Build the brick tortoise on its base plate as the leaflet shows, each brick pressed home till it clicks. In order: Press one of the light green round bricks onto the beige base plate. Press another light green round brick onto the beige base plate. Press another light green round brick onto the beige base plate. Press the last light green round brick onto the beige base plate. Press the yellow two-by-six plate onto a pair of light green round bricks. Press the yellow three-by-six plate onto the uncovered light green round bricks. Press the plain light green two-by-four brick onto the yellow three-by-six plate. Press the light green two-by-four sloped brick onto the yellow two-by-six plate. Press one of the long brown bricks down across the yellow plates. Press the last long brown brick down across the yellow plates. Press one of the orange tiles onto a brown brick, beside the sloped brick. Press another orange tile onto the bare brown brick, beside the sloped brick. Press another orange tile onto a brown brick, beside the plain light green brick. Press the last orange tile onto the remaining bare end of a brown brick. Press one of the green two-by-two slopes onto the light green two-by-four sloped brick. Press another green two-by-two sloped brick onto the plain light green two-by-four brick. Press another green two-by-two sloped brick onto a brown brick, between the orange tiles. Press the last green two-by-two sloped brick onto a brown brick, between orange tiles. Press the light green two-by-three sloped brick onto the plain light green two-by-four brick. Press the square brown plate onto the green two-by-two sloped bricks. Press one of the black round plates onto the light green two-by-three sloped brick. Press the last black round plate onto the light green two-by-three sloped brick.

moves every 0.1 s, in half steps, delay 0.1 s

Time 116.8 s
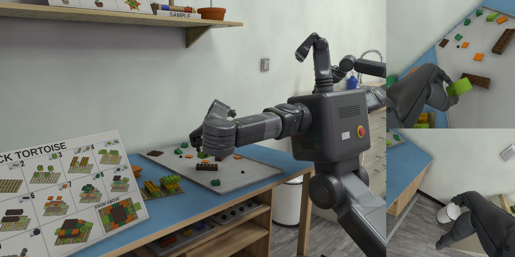C513 R672558672500600500442500581096t515488623i521606624m504606625r487607622l472604602e750526611 L511599578500600500569500428015t515474624i515435625m506455562r490457556l478458551e520556481

L477500507500458500500
L475500508500458500500
L475500506500458500500
L475498506500458500500
L477498505498458500500e475484543
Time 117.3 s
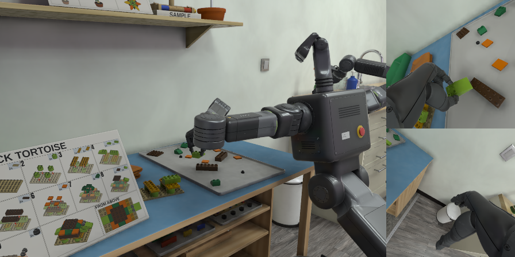C513 R672558672500600500442500581096t515488623i521606624m504606625r487607622l472604602e750526611 L505599580500600500590500456015t515474624i515435625m506455562r490457556l478458551e514554490

L477498505498460500500e476482545
L476498504498460500500e481484540
L476500502500458500500e483488541
L476498504500458500500
L476500502500458500500
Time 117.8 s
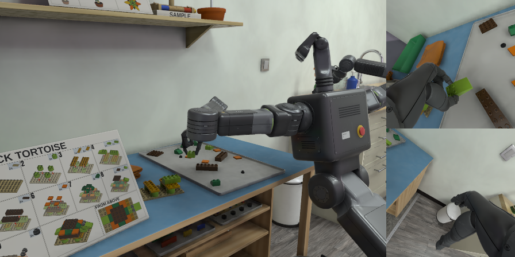C513 R672558672500600500442500581096t515488623i521606624m504606625r487607622l472604602e751526611 L500599580500600500600500490015t515474624i515435625m506455562r490457556l478458551e509551500

L475500500500458500500
L477500497500458500500
L477498497499458502500
L477498497498460500500
L475498498500460500500
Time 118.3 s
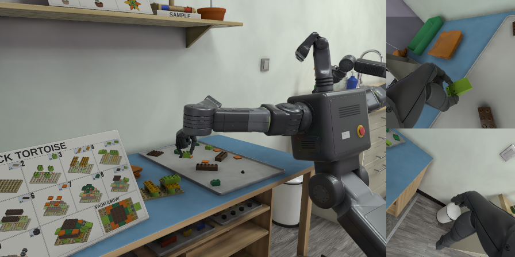C513 R672558672500600500442500581096t515488623i521606624m504606625r487607622l472604602e751526611 L494599580500600500597500526015t515474624i515435625m506455562r490457556l478458551e505549509

L476498495500458500500e494488526
L478500493500460500500e494492528
L485498495500474500500e497494513
hold
hold
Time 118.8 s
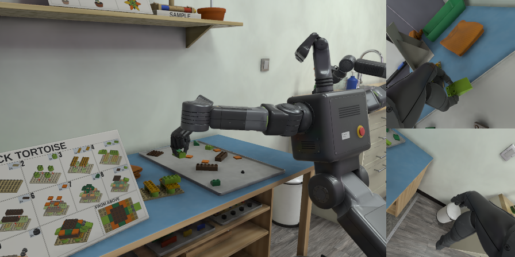C513 R672559672500600500442500581096t515488623i521606624m504606625r487607622l472604602e750526611 L488600579500600500584500555015t515474624i515435625m506455562r490457556l478458551e504548515

hold
hold
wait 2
L500498498
hold
hold
